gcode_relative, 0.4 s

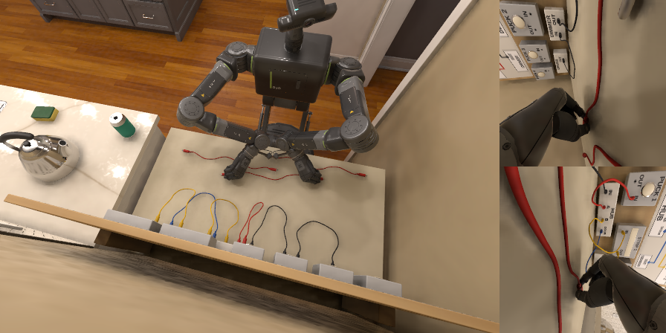R 473 -183 11, 18 -77 -61, 98 16 8, 1, tips 12 35 125, 15 60 127, 6 44 74, -10 40 66, -21 39 59. L 402 214 11, -10 79 -61, -98 -18 -8, 1, tips 12 -35 125, 15 -59 127, 7 -44 74, -10 -40 66, -22 -39 60. Base. Camera 840 58 1013, -39 -14 -91, -24 97 -4

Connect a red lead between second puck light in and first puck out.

T1 G91 G1 X2.6 Y3.5 Z26.9 A0.7 B-0.5 C4.0 S0.0
T1 M100 (thumb) 0.1 -0.1 -1.5
T1 M100 (index) 0.1 -0.5 -1.5
T1 M100 (middle) 0.1 0.0 -4.3
T1 M100 (ring) 0.0 0.0 -2.7
T1 M100 (little) -0.3 0.0 -3.5
T2 G91 G1 X2.8 Y-1.3 Z26.1 A-0.4 B-0.3 C-3.3 S0.0
T2 M100 (thumb) 0.1 -2.9 -1.8
T2 M100 (index) -0.6 -0.2 -1.5
T2 M100 (middle) 0.0 0.0 -3.1
T2 M100 (ring) 0.0 -0.1 -4.0
T2 M100 (little) 0.9 0.3 -2.3
